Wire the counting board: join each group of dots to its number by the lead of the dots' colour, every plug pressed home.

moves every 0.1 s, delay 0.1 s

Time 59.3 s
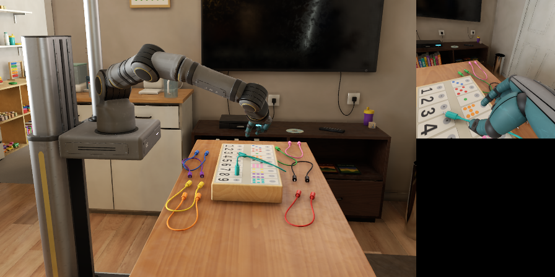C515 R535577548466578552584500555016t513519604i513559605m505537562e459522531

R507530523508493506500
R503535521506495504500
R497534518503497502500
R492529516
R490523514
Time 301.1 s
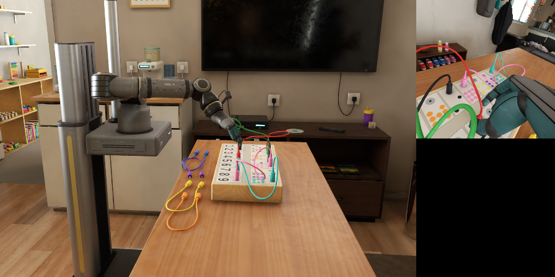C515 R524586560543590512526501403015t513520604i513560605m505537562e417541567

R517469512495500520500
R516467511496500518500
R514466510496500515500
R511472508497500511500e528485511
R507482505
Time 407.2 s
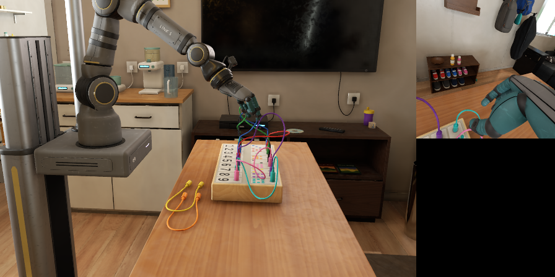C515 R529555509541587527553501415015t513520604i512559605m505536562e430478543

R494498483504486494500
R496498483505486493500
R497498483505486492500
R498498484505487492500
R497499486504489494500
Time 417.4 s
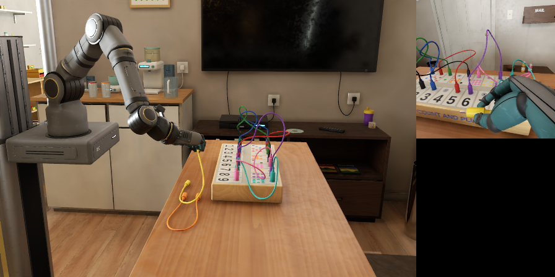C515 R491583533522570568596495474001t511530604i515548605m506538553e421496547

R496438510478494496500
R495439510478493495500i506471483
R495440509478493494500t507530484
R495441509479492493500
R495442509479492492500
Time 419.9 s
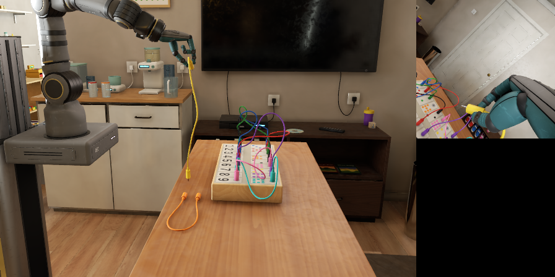C515 R485521536538592508590461518001t516529604i515549605m506538552e377477562

B499438499
B499434499
R500500499 B500432499
Rt502515495 B500434499
B500438499
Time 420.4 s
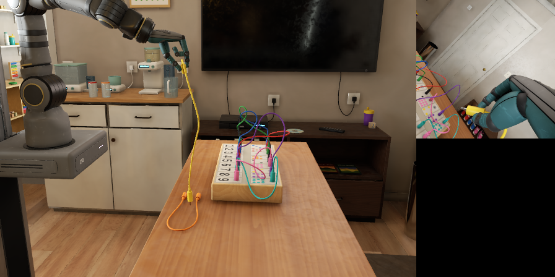C515 R482521505538592508590461518002t513529605i515549605m506538553e374477532

B500447499
B500458499
B500471499
B500485500
hold
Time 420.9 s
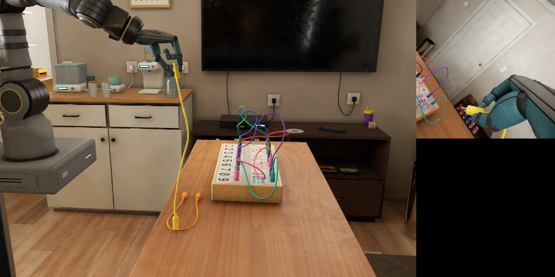C515 R479521480538592508590461518002t513529605i515549605m506538553e371477507

hold
hold
hold
hold
hold
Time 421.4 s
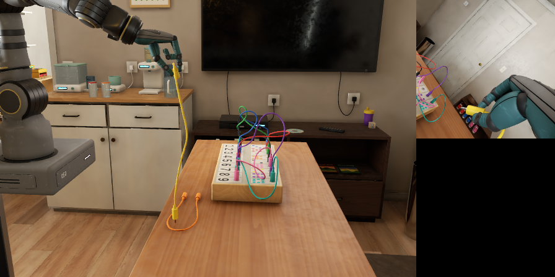C515 R479521479538592508590461518002t513529605i515549605m506538553e371477506

Rt503515494
hold
hold
R500500502500499500500
R500500505500498500500
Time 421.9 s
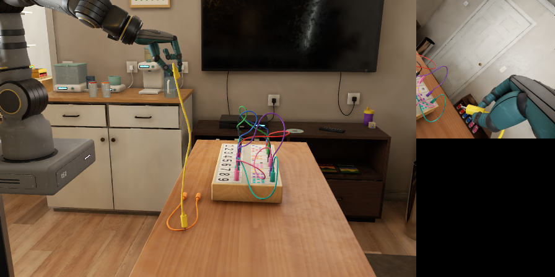C515 R479521479538592508590461518002t515529604i515549605m506538553e371477506

R500500509500496500500
R499500513500494500500
R499500517500492500500
R498500521500491500500
R498500526500489500500
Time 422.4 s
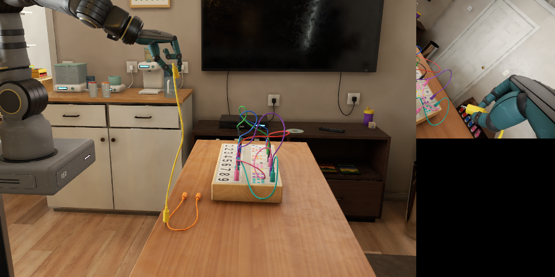C515 R479521483538592510589461523002t515529604i515549605m506538553e371477507

R497500530500487500500
R497500535500485500500
R497500539500483500500
R496499543500481500500
R496499547501479500500
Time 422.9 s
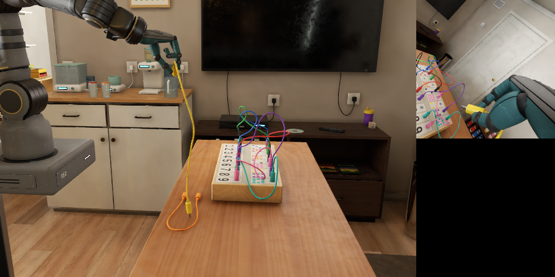C515 R478521496536592516584461538002t515529604i515549605m506538553e370477507

R496499547501479500500
R496500546501480501500
R496500542500482501500
R497500538500483500500
R497500534500485500500
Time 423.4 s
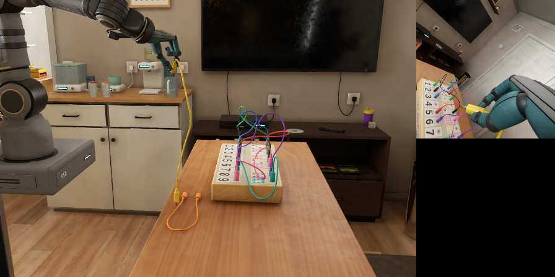C515 R475521514530592525570461559002t515529604i515549605m506538553e371477507

R498500529500487500500
R498500525500489500500
R499500521501491500500
R499500516501493500500
R499499512501494500500
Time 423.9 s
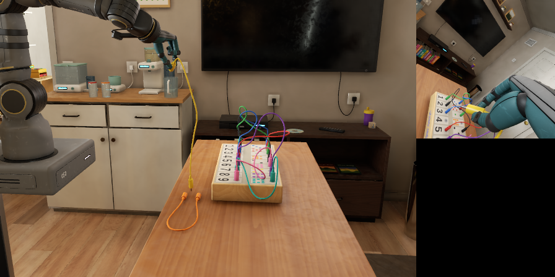C515 R474521526525592530559461571002t515529604i515549605m506538553e374477507

R500499507
hold
hold
hold
R500500499
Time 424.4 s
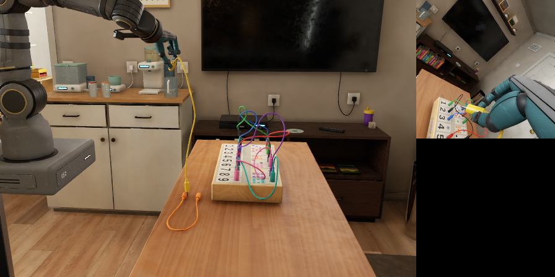C515 R474521530523592532555461574002t515529604i515549605m506538553e375477507

hold
hold
hold
hold
hold
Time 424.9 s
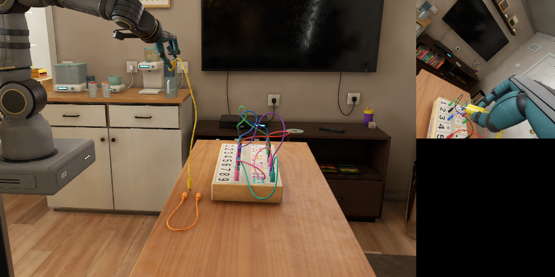C515 R474521530523592532555461574002t515529604i515549605m506538553e375477507

hold
hold
hold
hold
hold
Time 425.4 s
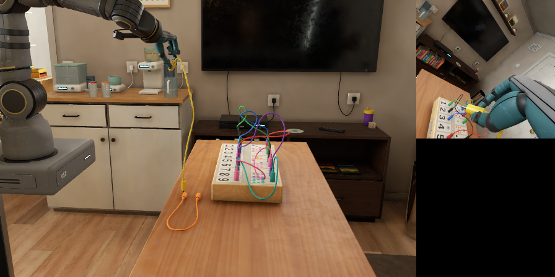C515 R474521530523592532555461574002t515529604i515549605m506538553e375477507

hold
hold
hold
hold
Rt500514495
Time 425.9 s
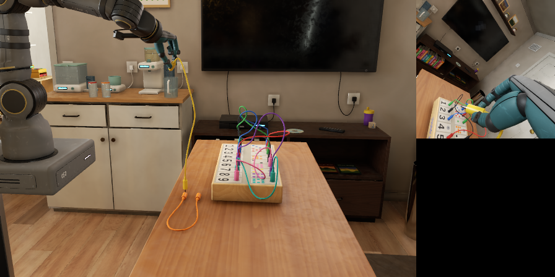C515 R474521530523592532555461574002t515529604i515549605m506538553e375477507

hold
hold
hold
R500501500499500499500
R498508502497500496500
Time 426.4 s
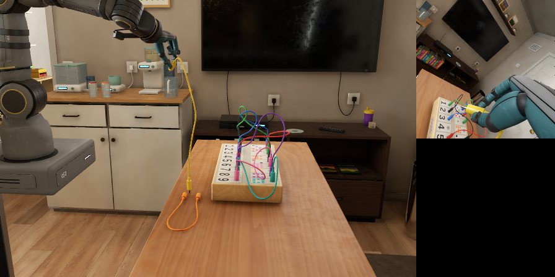C515 R474521530523592532555461574002t515529604i515549605m506538553e375477507

R497517506494500493500
R504528513490500489500
R515536520487499487500
R530540528484498488500
R541539532483498490500t501517494i502482492
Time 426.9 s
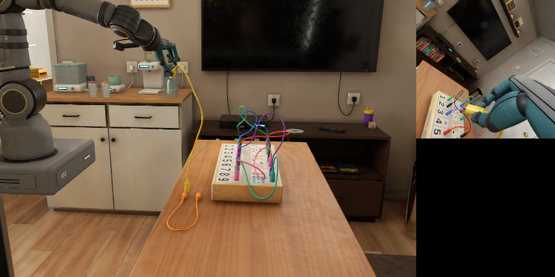C515 R475528533533591524551462577002t515529604i515549605m506538553e373477507

R548536536482498492500t502520492i503479490
R551535537482499493500t502523490i504476488
R552534538482499493500t502526488i505474487
R552535537483499493500t502529486i506472485
R550538536484499493500t502530485i506471483
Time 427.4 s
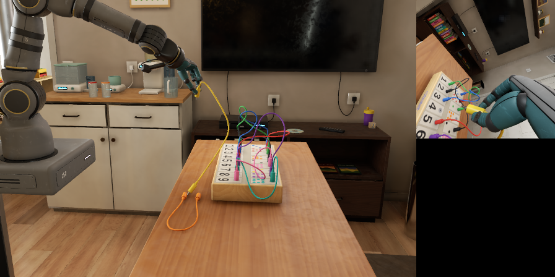C515 R493543546542591503545477586001t515529604i513548605m506538553e391479512

R547542535485500493500
R544547533486500493500
R542550531487501493500
R539552528488501493500
R537553526489501494500
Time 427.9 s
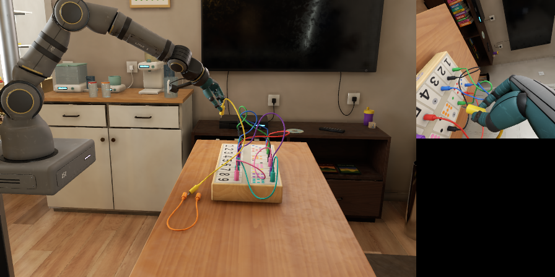C515 R512560559550585484543492590001t515530604i514548605m506538553e410489522

R531552522491501494500
R525551518493501495500
R516547511
R509542506498500498500
R504534501
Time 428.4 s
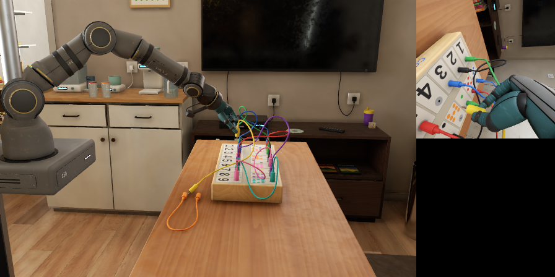C515 R523580567555579473544500590001t515530604i514548605m506538553e423505532

R501527500t501527487i505473485
R500517499t500520492i504479491m500500499
Rt499513495i502485494
hold
hold
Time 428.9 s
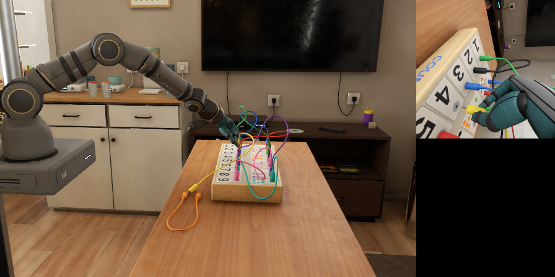C515 R525591568556579473544500590001t515529604i513549606m506538552e428511530

hold
R500502500
R501504499
R501507499t499513496i502486495m500500501
R501508499
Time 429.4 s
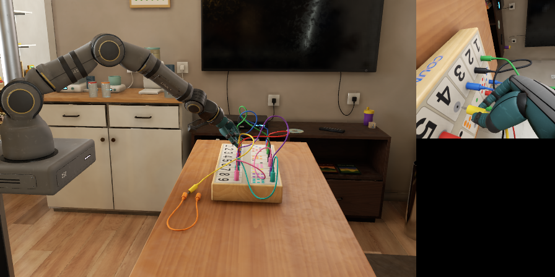C515 R525592568556579473544500590002t514529604i513549605m506538552e428511529

R500509499
R500508499
hold
hold
Rt501516495i503483493
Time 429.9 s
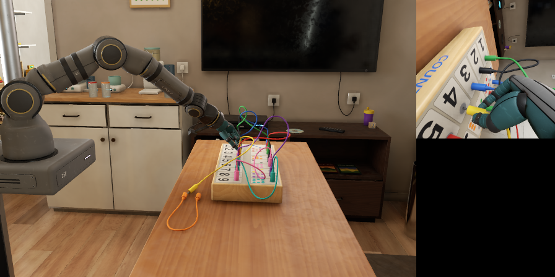C515 R525595568556579473544500590002t513529604i513549606m506538553e430513528

Rt502518493i504481491
Rt502521492i504478490
Rt503523490i505476488
Rt503526488i505474486
R499502499t503527487i505473485
